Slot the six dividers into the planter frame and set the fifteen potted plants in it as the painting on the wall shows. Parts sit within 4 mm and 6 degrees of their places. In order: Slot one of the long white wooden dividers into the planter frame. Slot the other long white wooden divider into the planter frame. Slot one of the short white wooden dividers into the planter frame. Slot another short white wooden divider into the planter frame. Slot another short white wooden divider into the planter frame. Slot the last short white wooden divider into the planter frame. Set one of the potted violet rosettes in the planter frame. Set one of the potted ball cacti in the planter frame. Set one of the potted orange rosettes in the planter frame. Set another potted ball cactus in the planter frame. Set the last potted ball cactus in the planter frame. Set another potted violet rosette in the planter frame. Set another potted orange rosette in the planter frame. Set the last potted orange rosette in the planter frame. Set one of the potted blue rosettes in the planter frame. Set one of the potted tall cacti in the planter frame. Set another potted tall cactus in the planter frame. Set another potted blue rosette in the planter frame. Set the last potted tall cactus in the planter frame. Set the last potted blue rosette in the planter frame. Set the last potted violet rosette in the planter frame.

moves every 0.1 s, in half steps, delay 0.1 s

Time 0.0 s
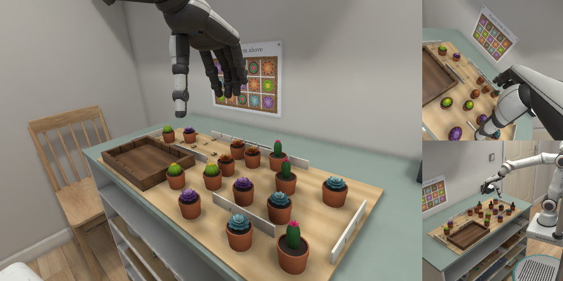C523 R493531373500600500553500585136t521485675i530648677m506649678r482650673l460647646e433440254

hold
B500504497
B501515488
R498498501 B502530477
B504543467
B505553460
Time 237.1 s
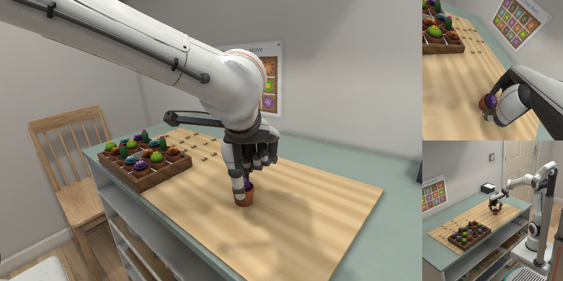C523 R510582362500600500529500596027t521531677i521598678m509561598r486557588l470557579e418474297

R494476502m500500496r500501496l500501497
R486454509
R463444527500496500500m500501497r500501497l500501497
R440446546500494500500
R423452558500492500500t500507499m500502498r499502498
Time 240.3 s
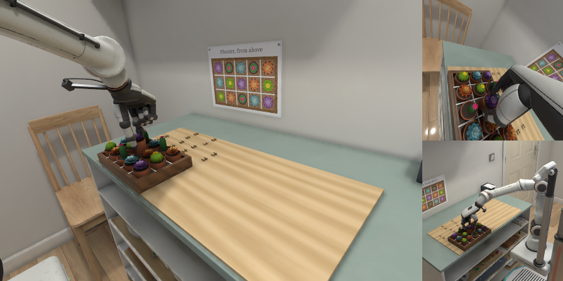C523 R432570423501600500503500600028t521531677i521598678m509564591r486560581l469559574e407473296

hold
hold
R499512498
R498526501
R498536501
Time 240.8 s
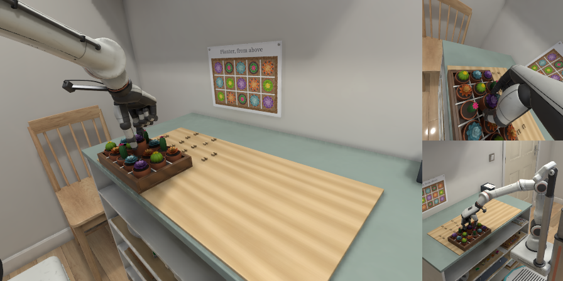C523 R432572423501600500503500600028t521531677i521598678m509564591r486560581l469559574e407473296

R499534498
R501530497
R501522497
R501510497
Rt499507499
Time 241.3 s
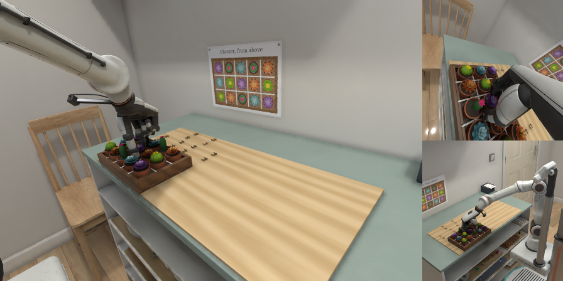C523 R432580424500600500503500600028t521531677i521598678m509564591r486560581l469559574e408474300

hold
hold
R501502497t500503499i500497499
Rt501500500i500499500
Rt501499500i500501500
R499500498t500498500i500502500
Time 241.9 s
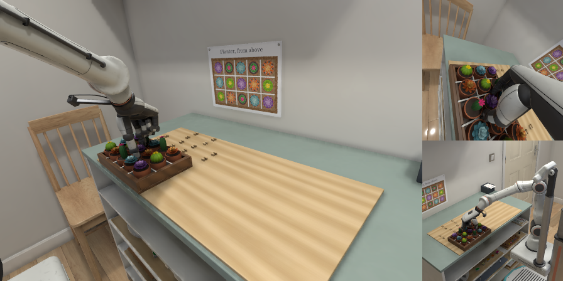C523 R432580424501600500503500600029t520531677i521599678m509564591r486560581l469559574e408474300

R499498498t500498500i500502500
R499494498t500497500i500503500
R501478497t500494500i500509500m500499505r500498503l500499502
R501460497t501497500m500498509r500498506l501496504
R508438497500502500500i500504500m499499510r500499505l501497505
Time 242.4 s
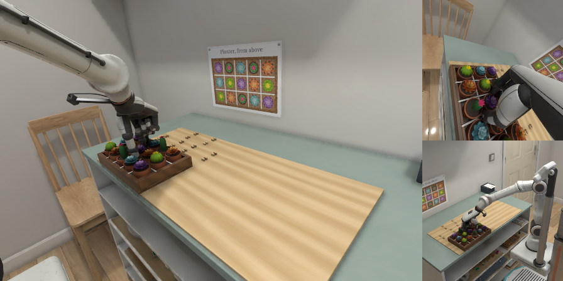C523 R432578423500600500503500600036t520526677i521604678m509563592r486559582l469559574e408474299

R516424497500506500500m499500508r500500503l501498504
R531416498500510500500r500500503
R543416496500516500500m500500503r500500503l501500502
R554422497498520501500r500500503l501500503
R558432497498520501500r500500503
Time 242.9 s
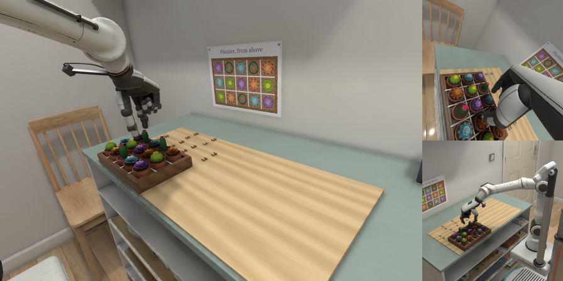C523 R438559423500600500511499599039t521525677i521608678m509562604r486558589l470555581e406473294

R556446496500518500500r500500503l500500502
R549460496499516498500l500500502
R539478497499514498500l500501502
R529496499499510498500
Rr500499501
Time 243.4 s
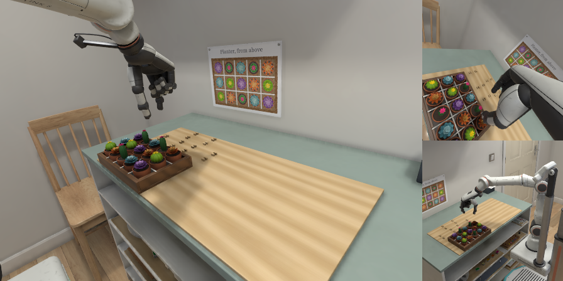C523 R452546423500600500527500596039t521525677i521608678m509562605r486558593l470555584e407473295

hold
hold
R501498497
hold
hold
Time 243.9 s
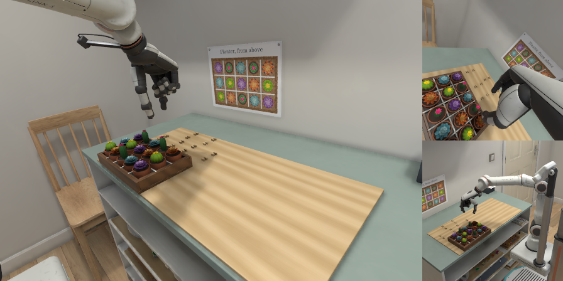C523 R453546423501600500528500596039t521525677i521608678m509562605r486557594l470556585e407473295

hold
hold
hold
hold
hold
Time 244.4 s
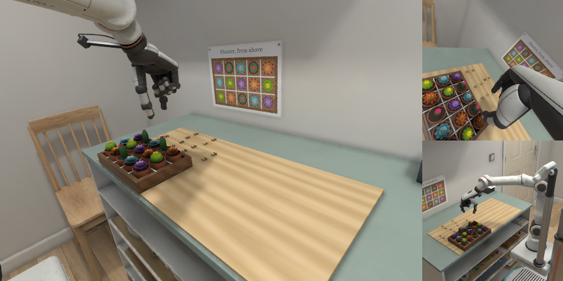C523 R453546423501600500528500596039t521525677i521608678m509562605r486557594l470556585e407473295

done
